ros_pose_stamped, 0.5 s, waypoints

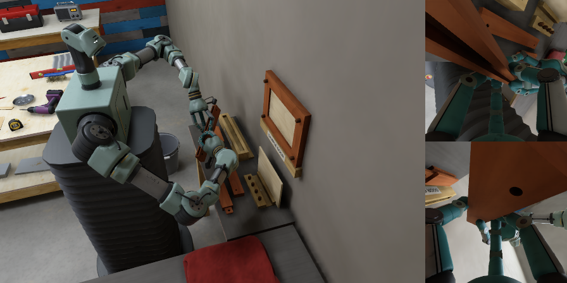R 398 104 952, -32 93 -20, -52 0 85, 26, tips 0 -52 147, 4 3 146, -5 3 147. L 404 160 946, 17 -53 -83, 80 -41 43, 11, tips 0 30 146, 5 -2 147, -5 -2 147. Base. Camera 366 -965 1841, 5 76 -65, 99 -11 -5
right_pose: {position: {x: 0.3977, y: 0.1042, z: 0.9521}, orientation: {x: -0.318, y: 0.705, z: 0.632, w: 0.058}}
right_gripper: {position: 0.0262}
right_thumb: {thumb_x: 0.0000, thumb_y: -0.0524, thumb_z: 0.1466}
right_index: {index_x: 0.0043, index_y: 0.0026, index_z: 0.1465}
right_middle: {middle_x: -0.0053, middle_y: 0.0026, middle_z: 0.1468}
left_pose: {position: {x: 0.4044, y: 0.1601, z: 0.9462}, orientation: {x: 0.839, y: 0.460, z: -0.055, w: 0.286}}
left_gripper: {position: 0.0111}
left_thumb: {thumb_x: 0.0000, thumb_y: 0.0302, thumb_z: 0.1457}
left_index: {index_x: 0.0049, index_y: -0.0017, index_z: 0.1467}
left_middle: {middle_x: -0.0049, middle_y: -0.0021, middle_z: 0.1467}
base: {forward: 0.0000, left: 0.0000, turn_left: 0.000}

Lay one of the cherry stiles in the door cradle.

right_pose: {position: {x: 0.3971, y: 0.1042, z: 0.9518}, orientation: {x: -0.318, y: 0.704, z: 0.632, w: 0.058}}
right_gripper: {position: 0.0437}
right_thumb: {thumb_x: 0.0000, thumb_y: -0.0735, thumb_z: 0.1448}
right_index: {index_x: 0.0073, index_y: 0.0036, index_z: 0.1465}
right_middle: {middle_x: -0.0073, middle_y: 0.0036, middle_z: 0.1468}
left_pose: {position: {x: 0.4048, y: 0.1605, z: 0.9470}, orientation: {x: 0.838, y: 0.460, z: -0.054, w: 0.287}}
left_gripper: {position: 0.0282}
left_thumb: {thumb_x: 0.0000, thumb_y: 0.0070, thumb_z: 0.1357}
left_index: {index_x: -0.0257, index_y: 0.0149, index_z: 0.1199}
left_middle: {middle_x: 0.0250, middle_y: 0.0148, middle_z: 0.1197}
base: {forward: 0.0000, left: -0.0001, turn_left: 0.000}
